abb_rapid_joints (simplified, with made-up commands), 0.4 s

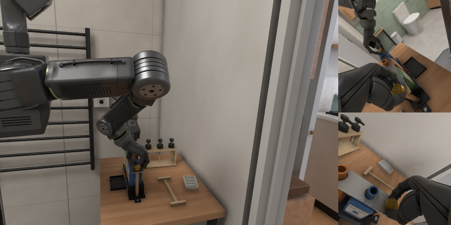R joints 102 25 -134 132 41 -80 140, 401 -112 129, 0 1 -100, 95 -31 -1, 17, tips 9 23 104, 19 52 104, 8 54 104, -9 36 47, -18 35 43. L joints 89 47 -114 102 119 -44 -65, 440 117 130, 0 1 -100, 18 98 2, 16, tips 17 -25 104, 20 -55 105, 4 -52 104, -8 -34 51, -18 -33 45. Torso joints 787. Base. Camera 156 -821 517, 45 86 -23, 89 -45 4
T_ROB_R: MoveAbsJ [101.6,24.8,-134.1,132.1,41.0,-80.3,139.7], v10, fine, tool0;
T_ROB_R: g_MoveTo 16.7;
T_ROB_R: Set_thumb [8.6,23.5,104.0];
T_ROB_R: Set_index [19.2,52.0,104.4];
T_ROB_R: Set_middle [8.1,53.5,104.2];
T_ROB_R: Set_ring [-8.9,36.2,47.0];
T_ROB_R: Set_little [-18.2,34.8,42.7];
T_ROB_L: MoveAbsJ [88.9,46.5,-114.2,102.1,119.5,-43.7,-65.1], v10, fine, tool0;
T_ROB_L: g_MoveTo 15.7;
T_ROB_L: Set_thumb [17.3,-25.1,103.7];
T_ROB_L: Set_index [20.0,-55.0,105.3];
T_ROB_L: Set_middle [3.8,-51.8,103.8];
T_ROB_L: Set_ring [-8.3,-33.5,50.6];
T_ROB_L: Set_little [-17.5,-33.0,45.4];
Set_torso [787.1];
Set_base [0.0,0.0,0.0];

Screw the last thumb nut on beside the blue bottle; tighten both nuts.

T_ROB_R: MoveAbsJ [101.3,24.3,-133.7,131.7,41.2,-80.6,140.1], v10, fine, tool0;
T_ROB_R: g_MoveTo 1.3;
T_ROB_R: Set_thumb [26.1,57.4,86.5];
T_ROB_R: Set_index [17.4,38.9,99.2];
T_ROB_R: Set_middle [4.6,37.0,95.6];
T_ROB_R: Set_ring [-9.1,36.4,46.7];
T_ROB_R: Set_little [-17.9,34.8,42.7];
T_ROB_L: MoveAbsJ [86.5,33.3,-110.7,85.4,127.5,-74.1,-107.1], v200, fine, tool0;
T_ROB_L: g_MoveTo 0.7;
T_ROB_L: Set_thumb [13.8,-45.4,96.0];
T_ROB_L: Set_index [17.8,-40.8,100.8];
T_ROB_L: Set_middle [4.9,-44.6,100.9];
T_ROB_L: Set_ring [-8.3,-34.5,48.3];
T_ROB_L: Set_little [-17.5,-33.6,43.4];
Set_base [0.1,0.1,0.0];
